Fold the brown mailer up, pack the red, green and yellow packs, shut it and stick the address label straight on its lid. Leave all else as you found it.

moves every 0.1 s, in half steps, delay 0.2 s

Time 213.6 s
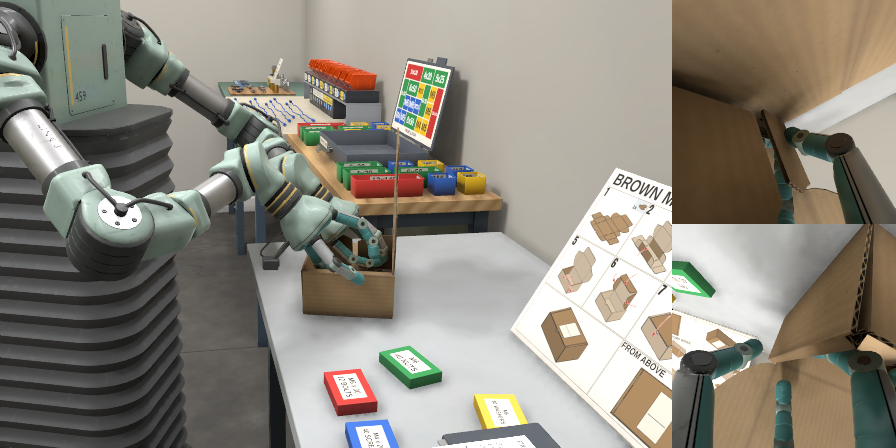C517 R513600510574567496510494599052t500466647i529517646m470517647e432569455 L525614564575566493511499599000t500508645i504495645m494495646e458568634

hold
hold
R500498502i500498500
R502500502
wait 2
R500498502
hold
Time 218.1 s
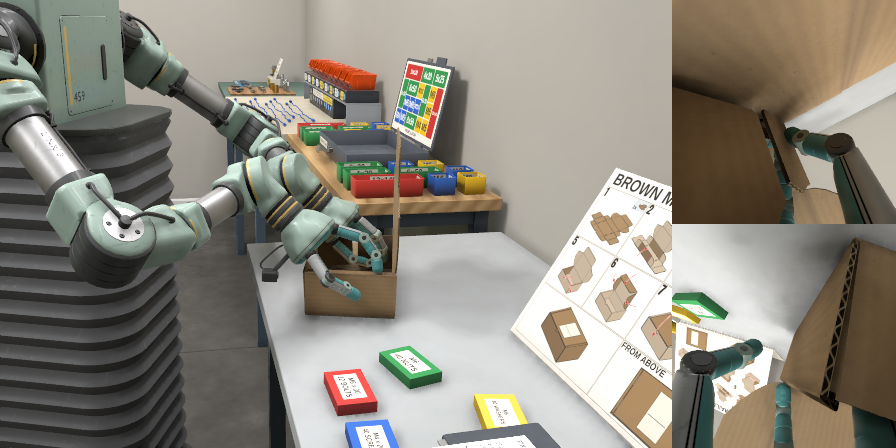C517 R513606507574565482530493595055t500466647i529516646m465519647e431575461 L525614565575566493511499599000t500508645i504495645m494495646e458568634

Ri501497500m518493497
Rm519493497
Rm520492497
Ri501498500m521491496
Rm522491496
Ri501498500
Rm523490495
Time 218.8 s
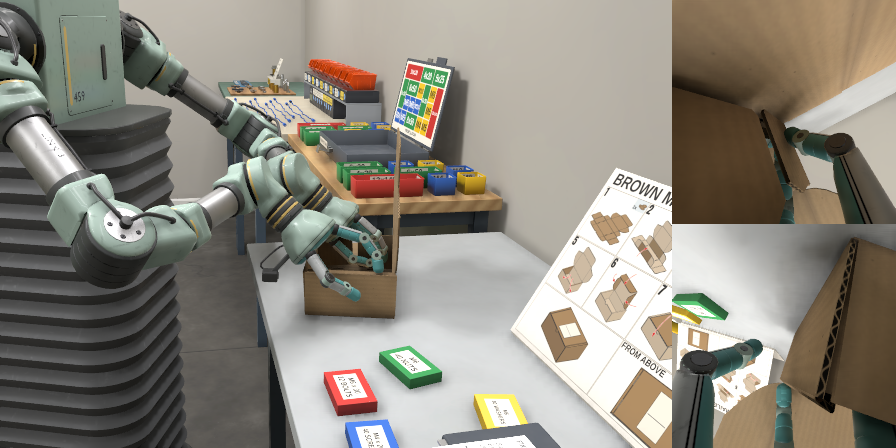C517 R513606507574564481530493595055t500466647i529516646m466520647e431575461 L525614565575566493511499599000t500508645i504495645m494495646e458568634

Rm524490494
R499522492499500508500m524489494
R499522492499498508500m525489494
Ri500498501m526488493
R499522492497496508500
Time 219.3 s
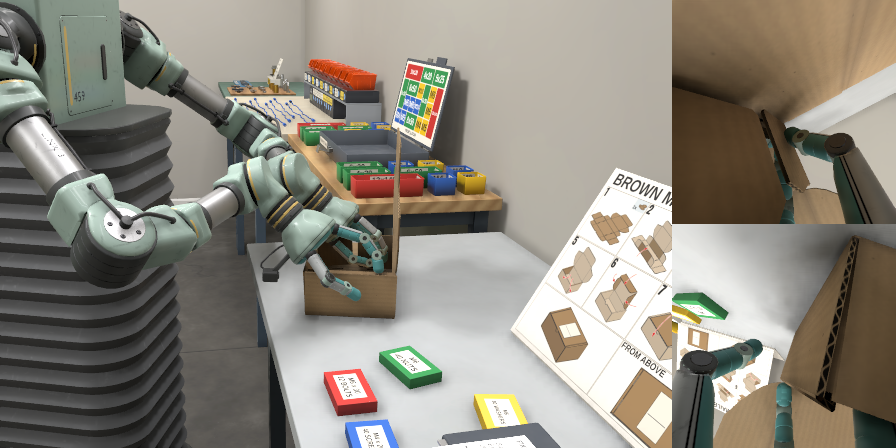C517 R513606507574564482530493595055t500466647i530516646m466520647e431575461 L525614565575566493511499599000t500508645i504495645m494495646e458568634

Ri500498500m527487492
R499522490497496508500i500498500
R499522490497496508500m528487491
R499524490497496508500i499498500
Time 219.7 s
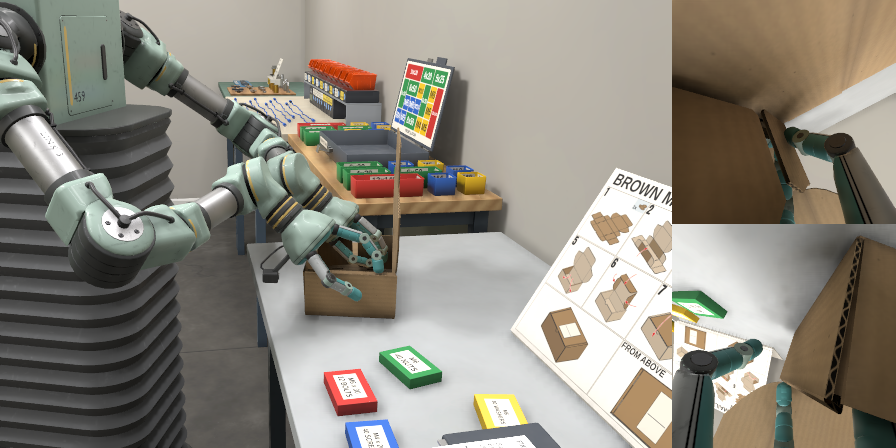C517 R513606507575564483528493596056t500466647i530517647m467519648e430574460 L525614565575566493511499599000t500508645i504495645m494495646e458568634

Ri499498499m529486490
Ri498498499
Ri498497499m530486489
hold
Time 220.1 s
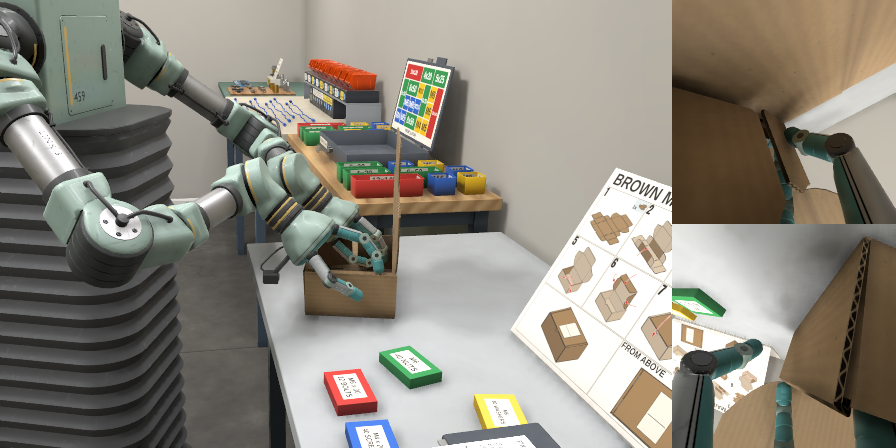C517 R514606507575564485525493596056t500466647i531518647m467519647e430574458 L525614565575566493511499599000t500508645i504495645m494495646e458568634

Rm531485488
Ri497497499
Rm532485487
R497524492
Rm533484487
R497520492497500510500i497496499
R497516492i496496499m533484486
R497512492497498510500m533484486
R495510495497498508500
R495508495m532484485 L499518510
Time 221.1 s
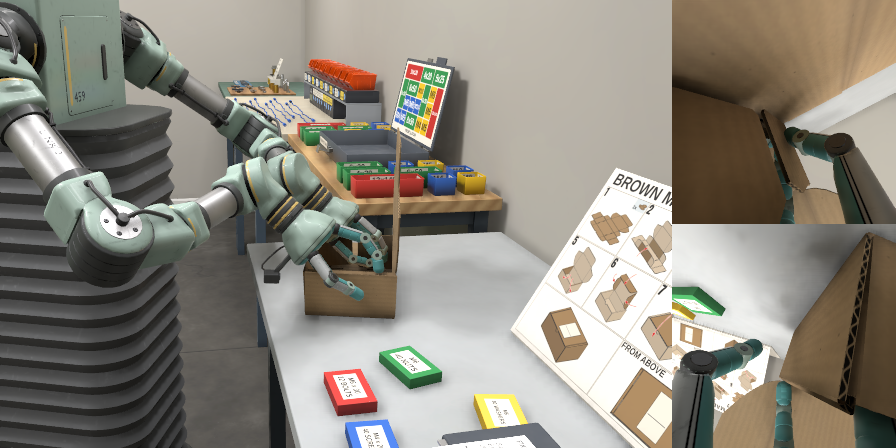C517 R514605507575564485525493597054t500466647i531517647m469518647e431573458 L525614565575566493511499599000t500508645i504495645m494495646e458568634

R493506495499498506500 L499516510502498502500
Ri495496499 L499514510
L499512510502498500500
Rm525487487 L501510510
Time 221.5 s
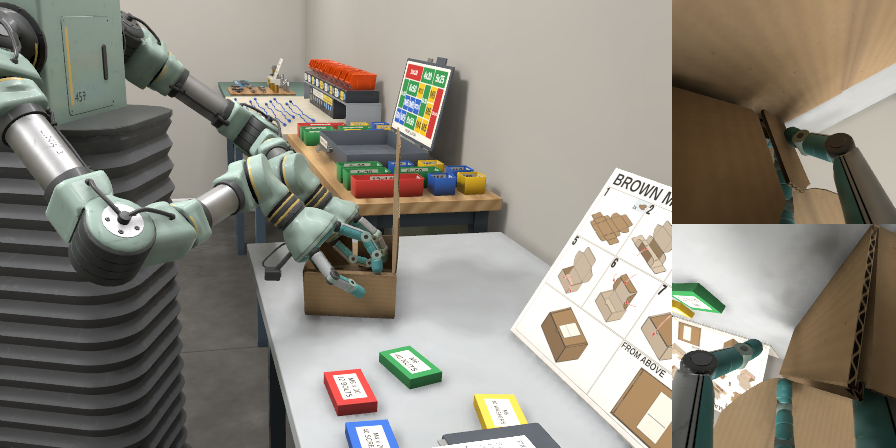C517 R514604507575565486524493597050t500466647i530517647m475516646e431573458 L525614565575566493511499599000t500508645i504495645m495495646e458568634

R493514495497500506500m523488489 L501508508
Rm521489490 L501508508502498500500
Ri497497499m520489491
R495516493m519490492
Rm518490493
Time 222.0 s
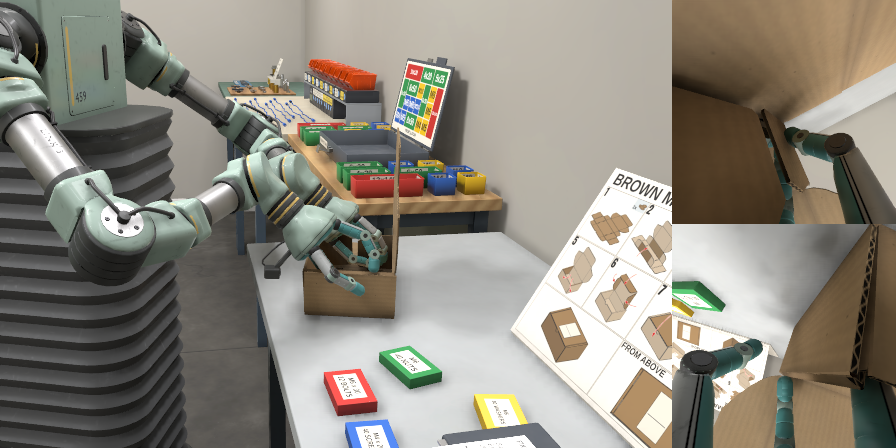C517 R514603507575565487523493597047t500466647i529517647m477514644e431572458 L525614565575566493511499599000t500508645i504495645m495495646e458568634

Rm517491494
Rm516491494
Rm515491495
Ri498496499m514492495
Rt500498500i500497499m511493496
R497514492499500506500i501497499m510494497
R495512493499498506500m508494497
R495508493m507495498
Ri502497500m506495499
R497506492m505495499
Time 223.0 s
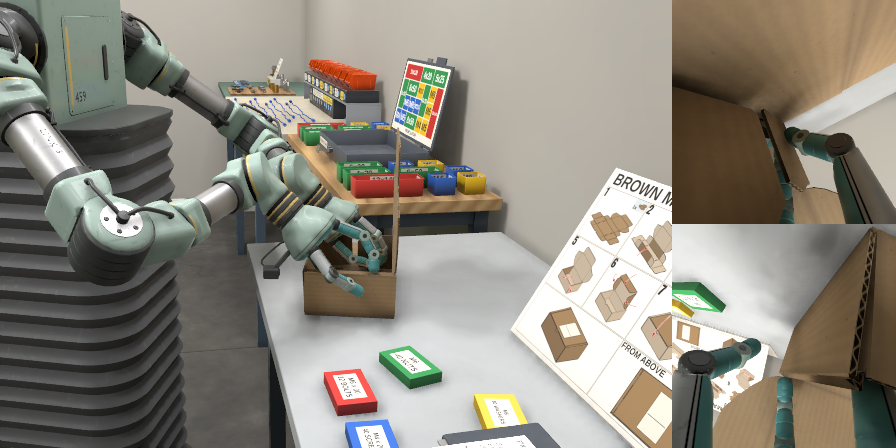C517 R514604507575565487523493597050t500464647i529518646m476515645e431572457 L525614565575566493511499599000t500508645i504495645m495495646e458568634

Rm504496499 L501506508502498498500
Ri502497500m503496499 L503506510
Ri503496500m502496500
Rm501496500
Rm500497500
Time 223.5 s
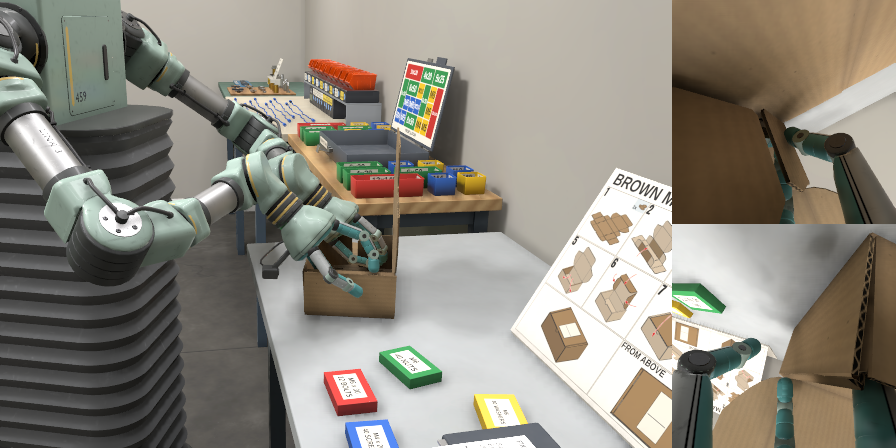C517 R513604507574566488522494597052t500464647i530519646m474516646e431572457 L525614565575565492511499599000t500508645i504495645m495495646e457568635

Rm499497500
Ri503495500m498497500
Rm498497500
Rm498498500
hold
R500500498498498500500i503494500m499501501
Rm499503501
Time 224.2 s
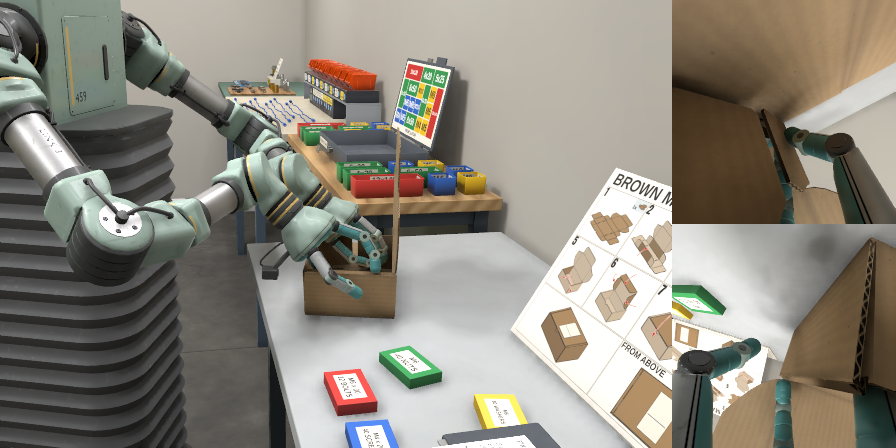C517 R513604506573567487522494597054t500464647i531519647m470514646e431572457 L525614565575565492511499599000t500508645i504495645m495495646e457568635

Ri502493500
Rm499503500
Lt500478486i473518475m529519474
Ri502493500 L503504508t500482489i477516480m524516479
L503504508502498498500t500485491i480514484m521515483
Ri502492500 L503504508501498496500t500487493i482512487m519513486
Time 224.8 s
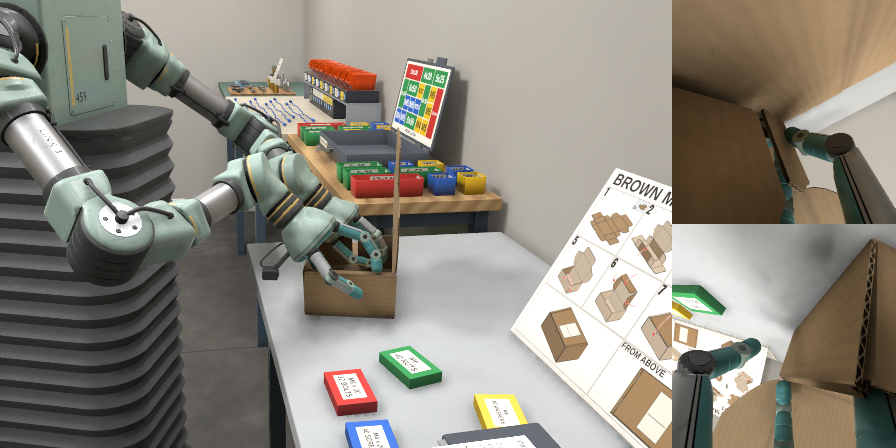C517 R513604507573567488522494597056t500464647i531519647m469518647e431572457 L525614565575565493511499599000t500508645i504495645m495495646e457568635

L503502508t500488493i484511488m517512487
L503502508501498496500t500489494i485511489m516512488
R497500496i502493499 Li486510490m515511490
Lt500490495m514511490
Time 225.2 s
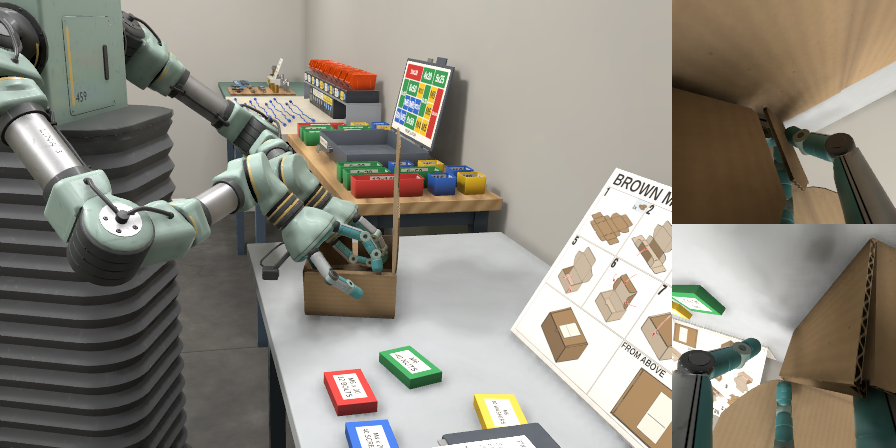C517 R513604507573567488522494597056t500464647i531518647m469518647e431572457 L526614565576565493510499599000t500509645i505495646m495494646e457568635

Li487509491
Lt500490495m513511491
hold
Ri501492500 Lt500490495m513510491
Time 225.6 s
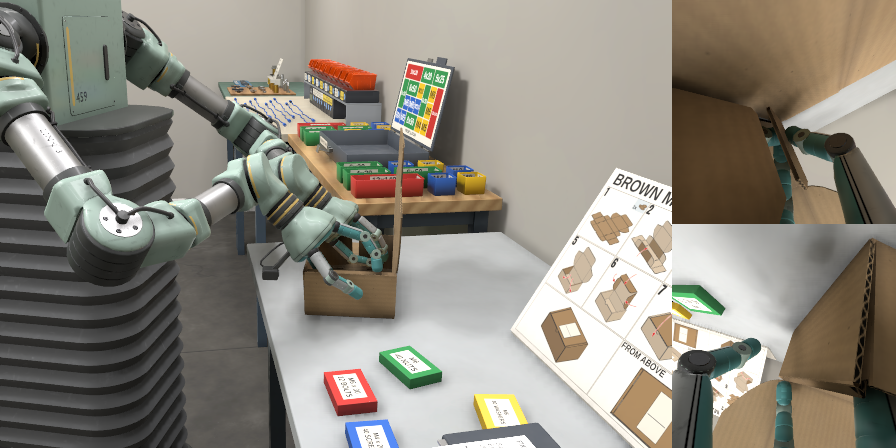C517 R513604507573567488522494597056t500464647i531518646m469518647e430572457 L526614565576564493510498599000t500510646i505495646m495494646e457568635

Li488509492
Lt500491495
Lm512510491
hold
Ri502492499
Li488508492
R499502496
R499504496
R499508496
R497510494
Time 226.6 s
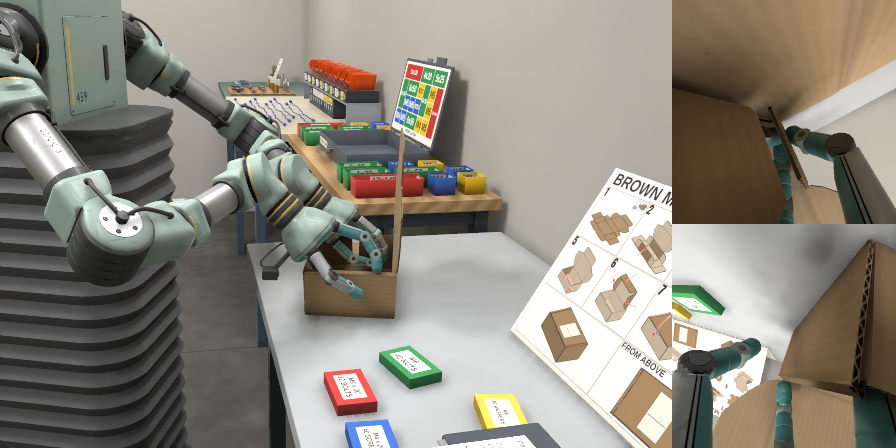C517 R513605507574567488522494597056t500464647i531518647m469518647e430572457 L526614565576564493510498599000t500510646i505496646m495494646e457569635

R497510494498502500500
R497512494
R499514494498504502500m502499500
R499516494m503499500
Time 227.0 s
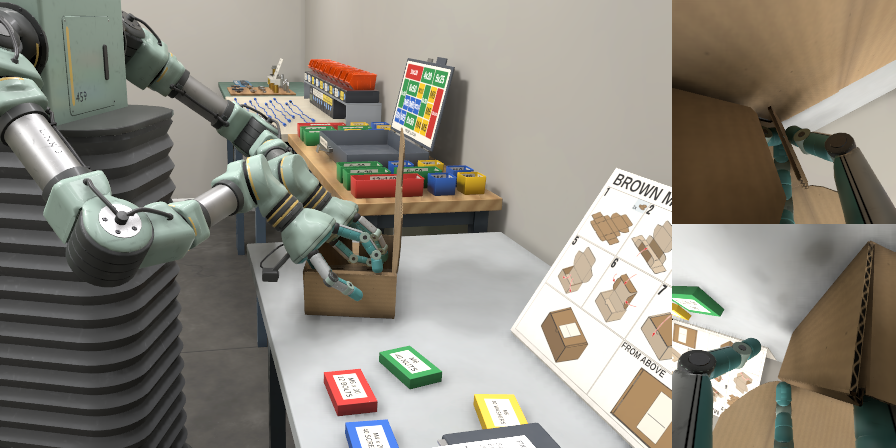C517 R513605507574566488522493597057t500464647i530518646m467519647e430573457 L526614565576564493510498599000t500510646i505496646m495494646e457568635

R499518494496504503500i503493500
R499518494496504503500m505498500
R499518494m506498500
Rm508497500
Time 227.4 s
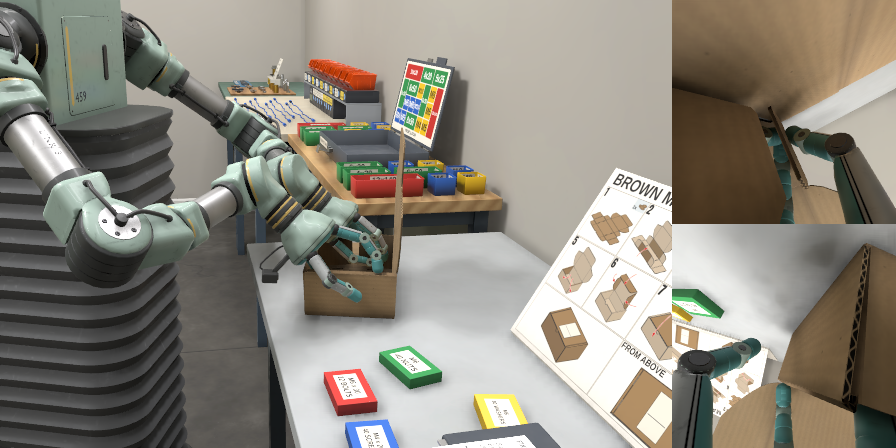C517 R513606507574566487524493597058t500464647i531517646m465519647e430573458 L526614565576564493510498599000t500510646i505495646m495494646e457568635

Ri502495500m509497499
hold
Rm511496499
Rm512496499
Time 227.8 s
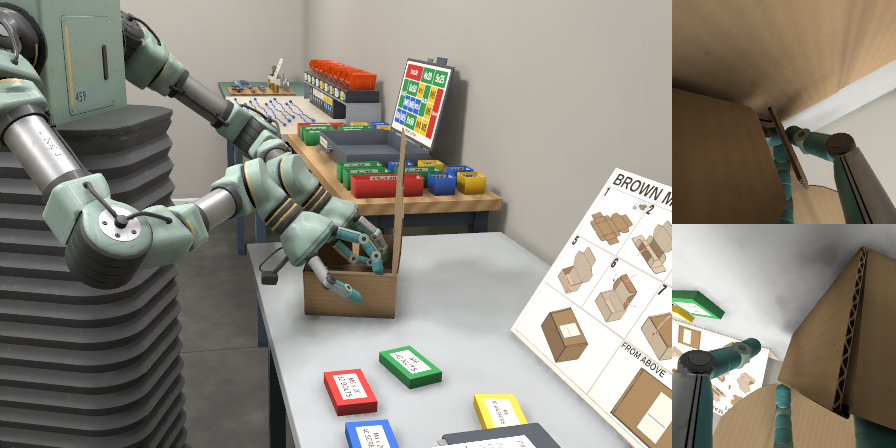C517 R513606507575565486524493597059t500464647i532517647m464520647e430574458 L526614565577564493510498599000t500510646i505495646m495494646e457568634

Ri502496500
Rm513495499
Ri501496500m514495499 L503502504t500493497i491506494m509508494
Rm515495498 L502492502t500498499i497502498m503503498
Rm516494498 L498476498t500501500i501500500m499500500e508488499
Ri501497500 L483442496499496506500t500502500i501499500m498499500
R499512492i500497500m517494498 L469408494496496515500t500503500i502498500m497499500
R501494496499496506500m517496498 L462396501494498527500t500504499i503498499m496498499
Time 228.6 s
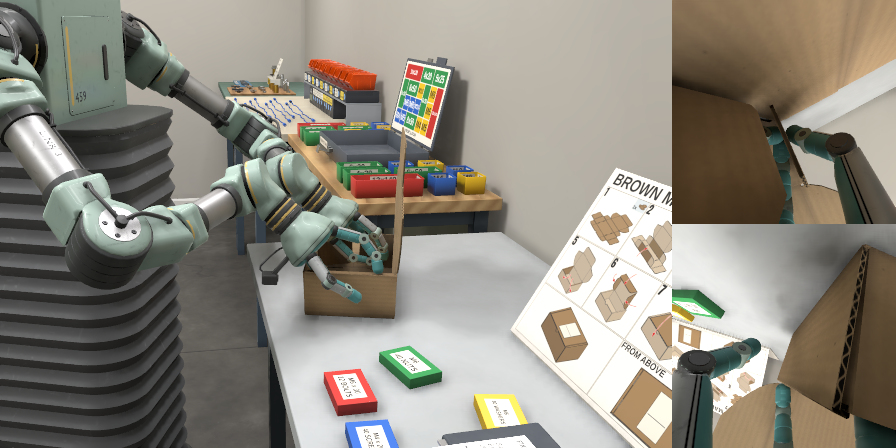C517 R513606507575565485525493597058t500464647i532516647m465517647e430574458 L525611565576564494509498600004t500512646i507495646m494493647e458567635

R502476502499490506500i499499500m518497497 L465400507493504537500t500513500i512494500m486494500
R506472511499482506500m518498497 L471410512492508543500t500520500i519490500m480491500
R505480520499476504500i498499499m515498496 L474416514490510546500t500515501i517491501
R507494523499476504500i498500499 L479436511492508533500m490496500
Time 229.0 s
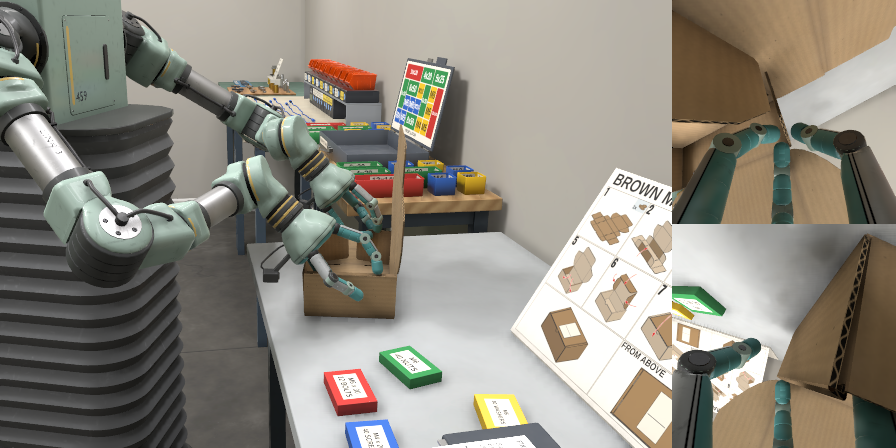C517 R514604507574566488521494598052t500464647i533516647m475515646e430572457 L520597566564576491509504599027t500524646i517490646m483488646e462560637

R511508521499482504500i499502500m501501499 L485460506495506521500
R516518516499486506500i500503500m490503502
R518522514499488506500m487503503
R515514508499492504500m489503502
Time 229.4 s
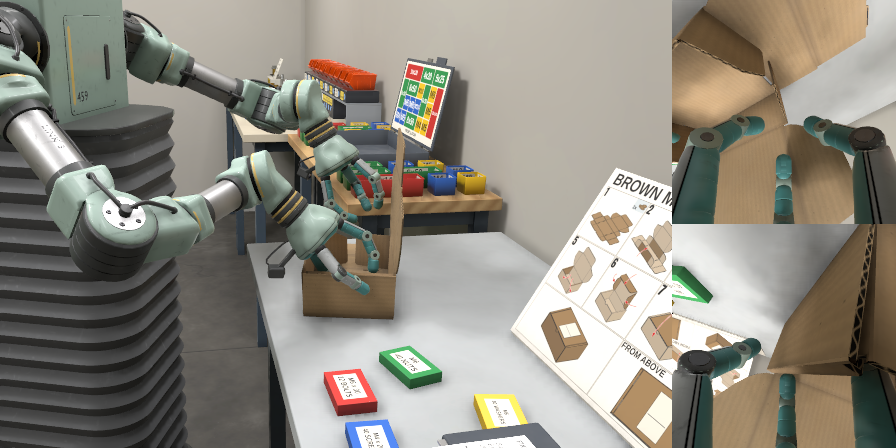C517 R516605510573568495510496599048t500464647i531517646m481515644e432569456 L517589567552584486512509599047t500532647i527484647m473484646e465553640

Rm493502501
hold
hold
hold
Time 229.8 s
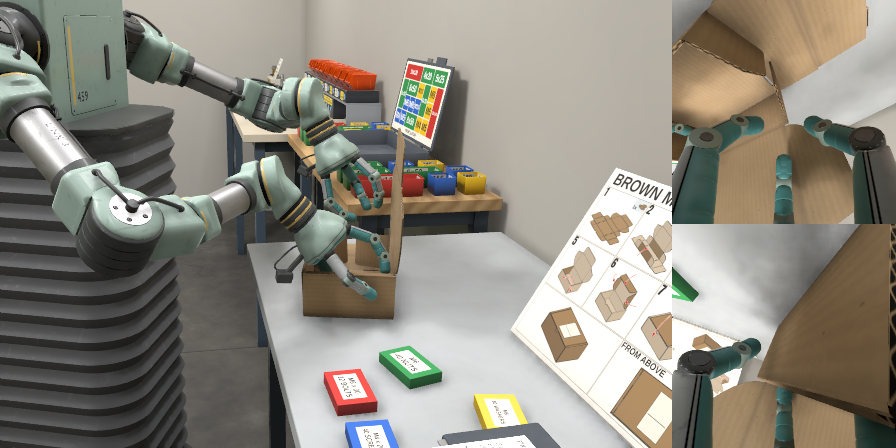C517 R518607511572569497507496600056t500464647i531518646m469518646e433569456 L517589567552585486512509599047t500532647i527484647m473484646e465552640

hold
hold
R496498501
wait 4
R500498498t500506500i496498500m504497500 L493502511500500512500
R500498498500498500500 L489508522497500527500
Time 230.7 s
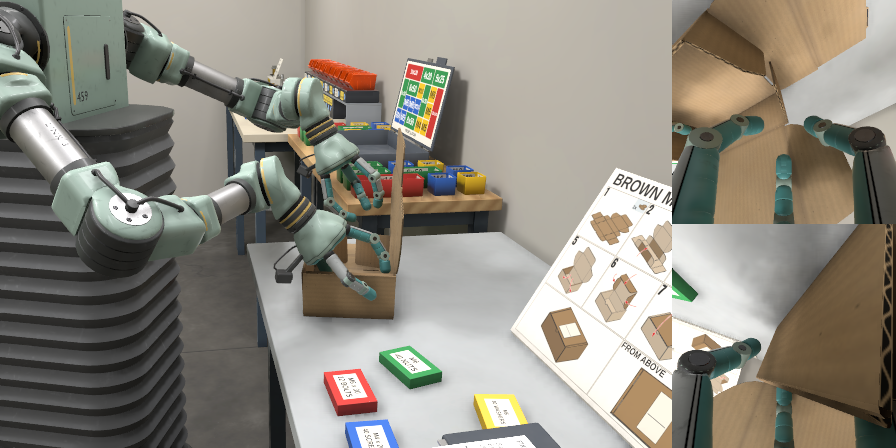C517 R517607512572569497507496600056t500464647i531518646m469518646e433569456 L517589567552584486512509599047t500532647i527484647m473484646e465552640

R501500496500496500500t500506500 L484512534497500537500
R503500496t500506500i496498500m504498500 L481514539495498541500
R503500496500496500500t500506500i496498500m504498500 L481516539496498543500
R503498496500496500500t500506500i496498500m504498500 L481518537496500543500
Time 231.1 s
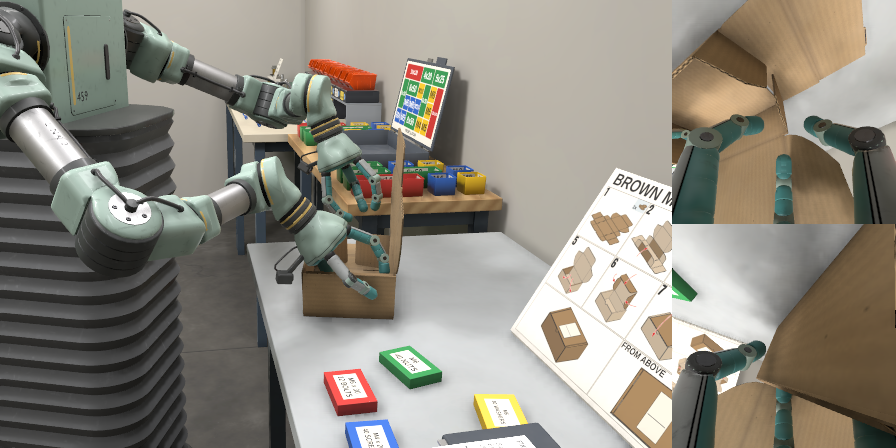C517 R518607511572569498506496600045t500471647i527516646m473515646e433568456 L515591571538591485510512599047t500532647i527484647m473484646e465550643

R503498496t500506500i496498500m504498500 L484530534495500535500
R504498497t500506500i496498500m504498500 L488546532492502527500
R504498499t500506500i496498500m504498500 L491568523492500517500
R504498499t500506499i496498500m504498500 L493580511493500509500
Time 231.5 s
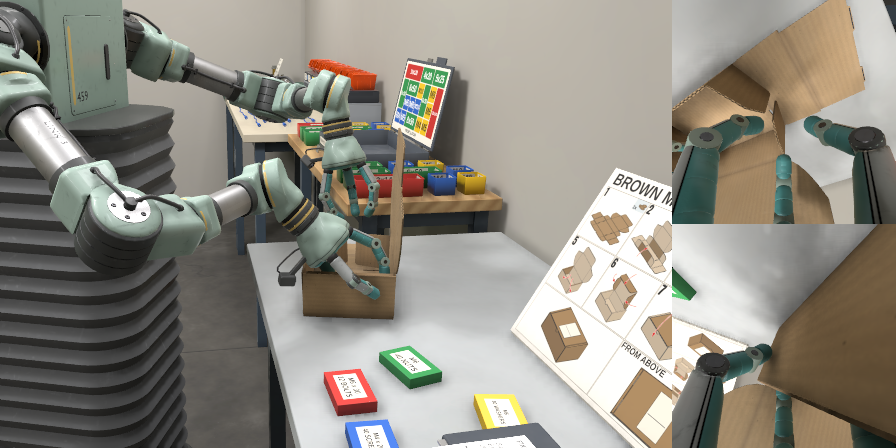C517 R519608511572569500504496600033t500479647i523513646m478513646e433568455 L512596576518597482507517598047t500532647i527484647m473484646e464549646

R504498499t500501499i496498500m504498500 L495566491
R504498499t500499500i496498500m504498500 L496542470
R504498499i496497500m504498500 L496518456
R504498497i496497500m504497500 L495508450498502500500
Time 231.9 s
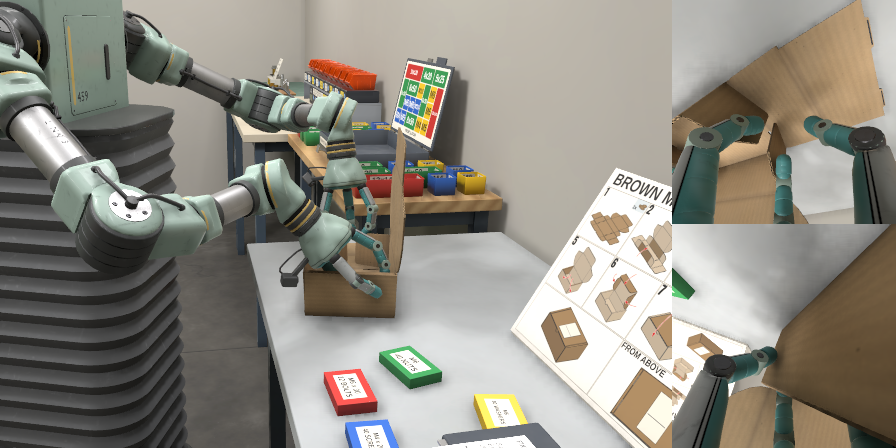C517 R520608511572570500504496600024t500482646i518511646m482511646e434567455 L512607576514597479507521598047t500532647i527484647m473484646e461555645

R504498499i496497500m504497500 L495502448496502501500
R504498499i496498500m504497500 L496500454494502499500
Ri496498500m504498500 L497496478494500499500m499499501
Ri496498500m504498500 L497494508
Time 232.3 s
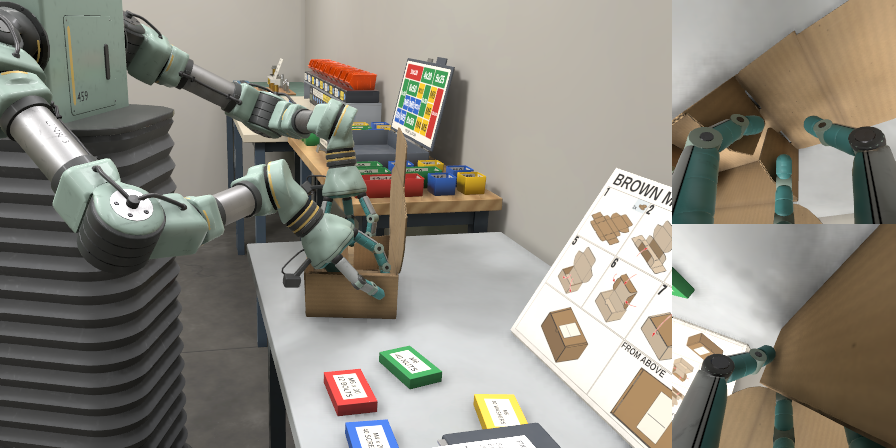C517 R521608510572569500504497600018t500481647i514508647m486508647e434567456 L511608569514596477507522597047t500532647i528484647m473485646e463556640

Ri496497500m504498500 L500492532
Ri496497500m504497500 L500488546498500500500
Ri496497500m505497500 L500466563492502501500
Ri495498500m505497500 L502442578486502502500
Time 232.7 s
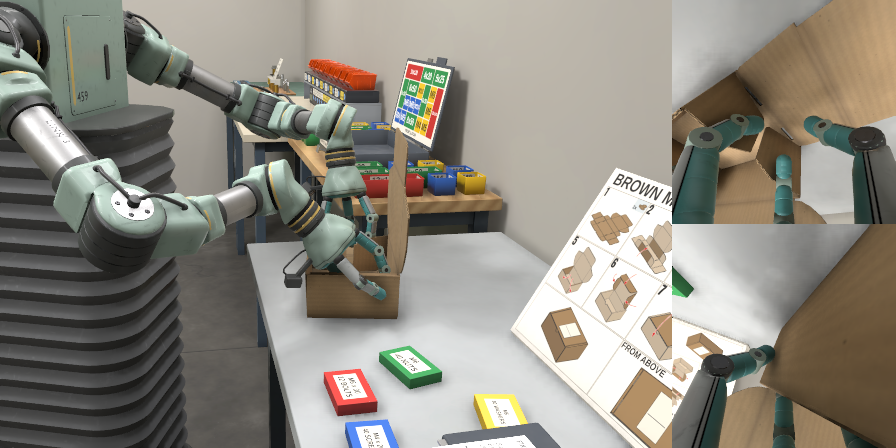C517 R521608510572569500504496600012t500481647i509505647m491506647e434567456 L511608571514596475507524597048t500532647i527484647m472484647e462556643

Ri495497500m505497500 L504422592480504501500
Rt500512495i488493492m513492491 L504420594478504501500
Rt500522488i476486480m524486479 L501438570482504500500
Rt500530482i468482468m532481467 L499464540
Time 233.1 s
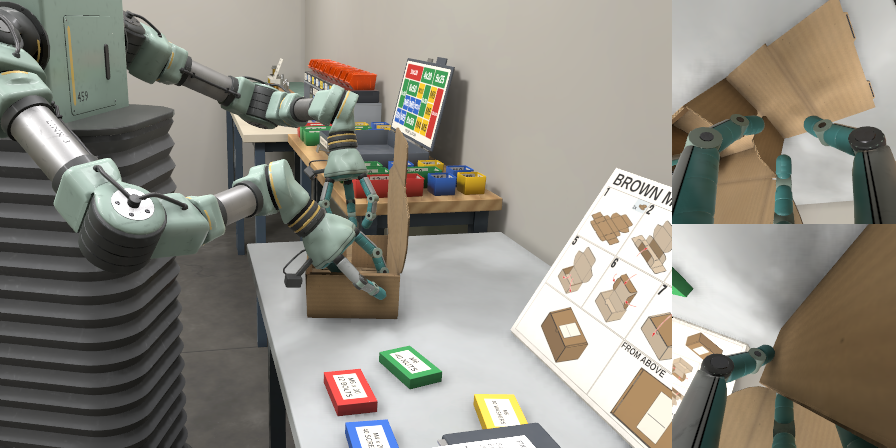C517 R521608511572569500504496600007t500481647i506503647m494504648e434567456 L512598584513593467509532594048t500532647i527484647m472484647e457551655

Rt500528483i469483470m531482469
Rm531482470
hold
hold
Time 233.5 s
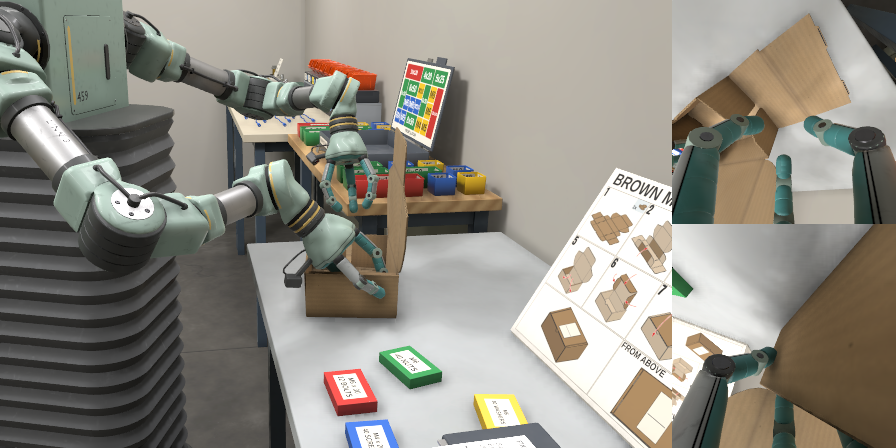C517 R521608511572570500504496600003t500484646i505503646m495503646e434567456 L512594589513592462510537592048t500532647i527484647m472484647e454549660

hold
hold
R498496498
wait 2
R496496497500494500500 L483494506494496499500
R493496493500488500500 L465492513490490499500
R491496491500484500500 L452490520486488498500
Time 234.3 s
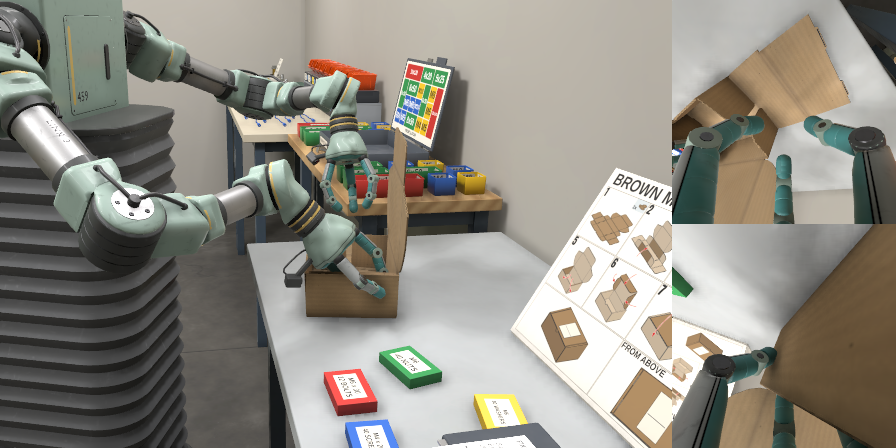C517 R521608510572570500503496600003t500484646i505503646m495503646e434567456 L512594589513591462509537592048t500532647i527484647m472484647e454549660

R491496491500482500500e496480470 L446488519486486498500
R491496493500482500500e496478470 L444488522484486498500
R491496491500482500500 L444488520484486500500
R491496491500480500500 L444488522484486500500
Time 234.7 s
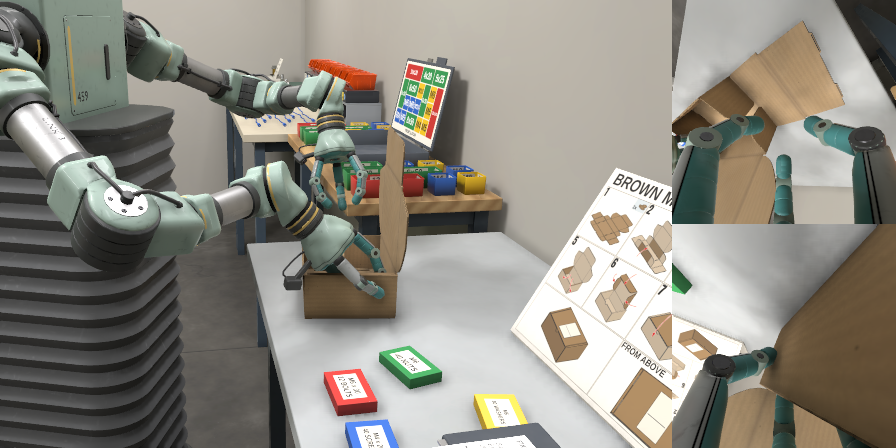C517 R520608509572570506495497600003t500484646i505503646m495503646e433565451 L505593592517588456503544590048t500532647i527484647m472484647e446549669

R491496491502482500500 L446488519484486498500
R493496491510486501500 L444488520484486498500
R497496490520490501500 L446490519484486498500
R498496488527494505500 L451494523484490500500
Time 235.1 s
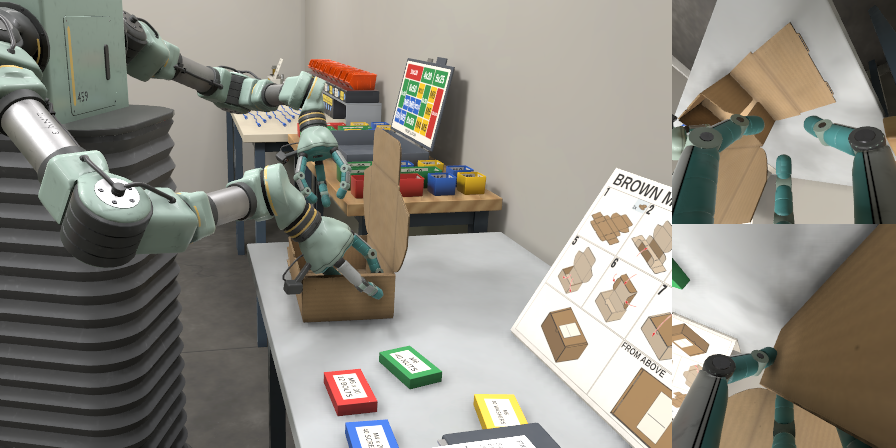C517 R519608509570570515484494599003t500484646i505503646m495503646e432562447 L495591596522583449496553585048t500532647i527484647m472484647e436547677

R500496488531496506500 L461500523482492502500
R498494488531496506500 L471510524482496504500
R498494488533496506500 L483516524481498507500
R500494488533496506500 L489522526481500507500
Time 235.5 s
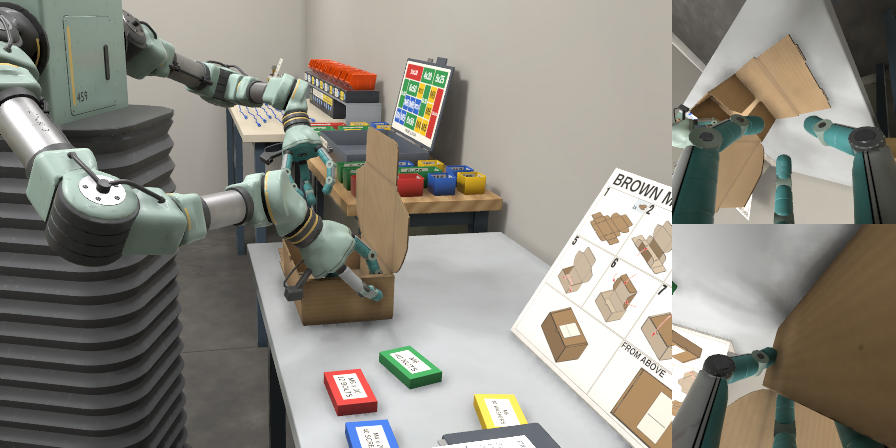C517 R519608508568569526482481596003t500484645i506503646m496504646e429560443 L490591599523579443492560580048t500532647i527484647m472484647e428544683

R500494488533496506500 L493522525479502507500
R500494488531498504500 L494522527481502507500
R498494488531498504500 L493522525481502507500
R499496490523498503500 L494516519
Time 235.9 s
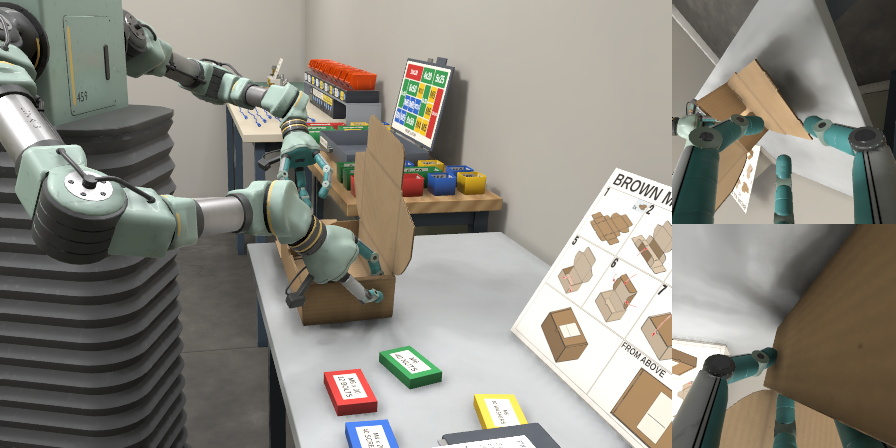C517 R519607506565565539481464591003t500484645i506503646m496504646e427558439 L489595603520573435490568573048t500532647i527484647m472484647e423543686

hold
hold
hold
hold
